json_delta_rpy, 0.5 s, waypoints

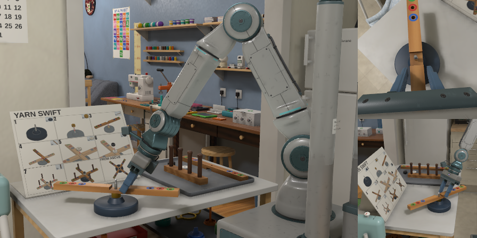R 472 291 914, 39 33 -86, 65 -76 1, 41. Camera -580 978 1310, 75 -64 -15, -64 -76 1

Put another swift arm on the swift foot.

{"arm": {"position": {"x": -8.7, "y": -7.2, "z": 14.7}, "rotation": {"roll": 0.1, "pitch": -0.1, "yaw": 0.0}, "grip": 0.40}}
